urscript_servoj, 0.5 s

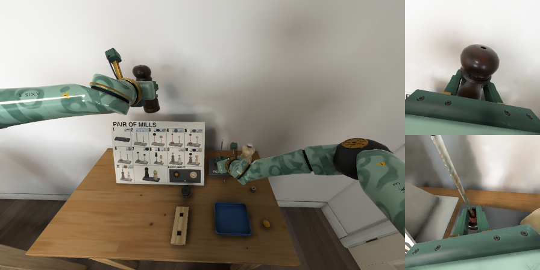R joints 87 25 -125 90 12 -48 -57, 603 -87 62, 77 29 -57, 35 -94 0, 18. L joints 110 48 -97 117 48 -82 -70, 623 196 423, 96 0 -27, 0 -100 0, 45. Torso joints 336. Base. Camera 152 1 601, 76 1 -65, 1 -100 0
servoj([1.5101, 0.4311, -2.1765, 1.5720, 0.2144, -0.8408, -0.9894]) # right
rq_move(214) # right
servoj([1.9240, 0.8349, -1.7016, 2.0436, 0.8444, -1.4236, -1.2304]) # left
rq_move(150) # left
set_torso([0.336])
set_base([0.000, 0.000, 0.0000])

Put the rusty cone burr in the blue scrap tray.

servoj([1.7757, 0.4887, -2.2060, 1.7875, 0.4706, -0.8845, -1.0767]) # right
rq_move(228) # right
servoj([1.9225, 0.8345, -1.7022, 2.0437, 0.8426, -1.4237, -1.2292]) # left
rq_move(186) # left
set_torso([0.337])
